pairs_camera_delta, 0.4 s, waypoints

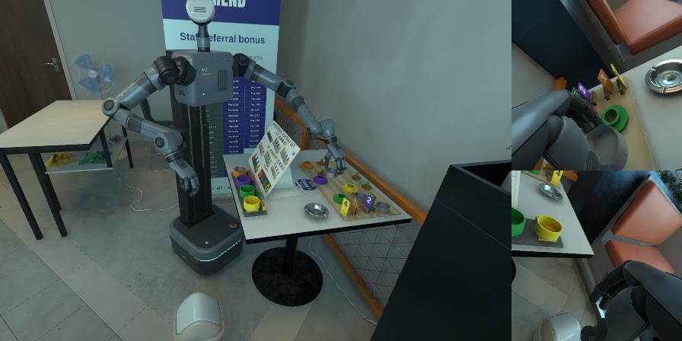R -280 81 1091, -6 88 47, 81 32 -49, 34, tips 17 22 123, 26 72 125, 6 72 124, -13 40 67. L 389 -3 1317, -6 88 47, -55 -42 72, 56, tips 17 -8 124, 27 -81 125, 6 -81 124, -13 -41 58. Base. Camera 1484, 5 -88 -48

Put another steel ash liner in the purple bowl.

R: position x=+0 y=+0 z=+0 grip=+1 thumb thumb_x=+0 thumb_y=+0 thumb_z=+0 index index_x=+0 index_y=+0 index_z=+0 ring ring_x=+0 ring_y=+0 ring_z=+0 | L: position x=+1 y=-11 z=-13 rotation rx=-0.1 ry=+1.4 rz=+0.7 grip=-15 thumb thumb_x=+1 thumb_y=-11 thumb_z=+0 index index_x=-1 index_y=+6 index_z=+0 middle middle_x=+0 middle_y=+6 middle_z=-1 ring ring_x=+0 ring_y=-3 ring_z=-2 | base forward=+0 left=+0 turn_left=+0.0
